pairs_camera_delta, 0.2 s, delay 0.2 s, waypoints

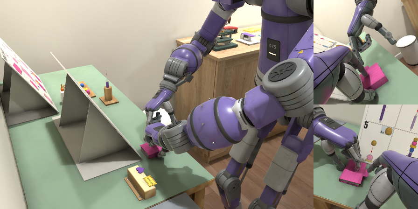R 18 86 1034, 18 97 14, -89 22 -40, 62, tips 15 -6 124, 15 99 125, 6 43 74, -10 40 66. L 1 141 973, -15 69 71, 43 69 -58, 20, tips 15 -22 124, 15 -72 125, 6 -44 74, -10 -40 66. Base. Camera 1385, -1 -88 -47

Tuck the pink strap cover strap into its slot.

R: position x=-3 y=+11 z=+7 rotation rx=+0.0 ry=-3.1 rz=-1.6 grip=+1 thumb thumb_x=-1 thumb_y=-1 thumb_z=+0 index index_x=+0 index_y=+0 index_z=+0 middle middle_x=+0 middle_y=+0 middle_z=-1 ring ring_x=+0 ring_y=+0 ring_z=-1 | L: position x=+0 y=+0 z=-1 rotation rx=+0.6 ry=-0.2 rz=+0.2 grip=+2 thumb thumb_x=+0 thumb_y=+2 thumb_z=+0 index index_x=+0 index_y=+1 index_z=+0 middle middle_x=+0 middle_y=+0 middle_z=+0 ring ring_x=+0 ring_y=+0 ring_z=+0 | base forward=+0 left=+0 turn_left=+0.0
